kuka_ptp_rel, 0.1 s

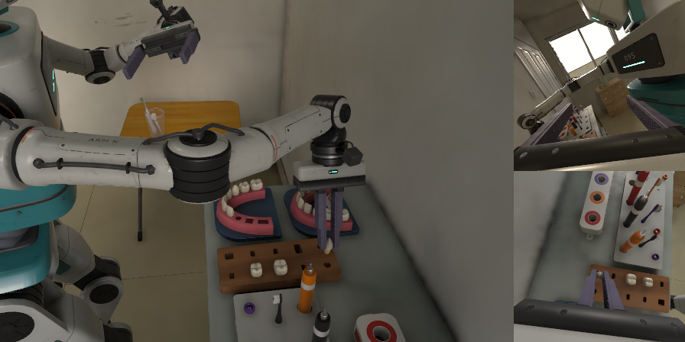R joints 89 30 -96 57 -103 97 129, 584 -352 90, -7 -34 -94, -98 21 0, 16. L joints 44 37 -27 100 -41 87 -76, 355 65 330, -44 -90 -7, -84 44 -31, 128. Torso joints 345. Base. Camera 223 -821 690, 32 73 -60, 92 -38 2

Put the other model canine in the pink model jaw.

R: PTP_REL {A1 0.73, A2 1.99, A3 0.13, A4 8.04, A5 -0.33, A6 0.30, A7 0.78}
R: GRIP(0.3)
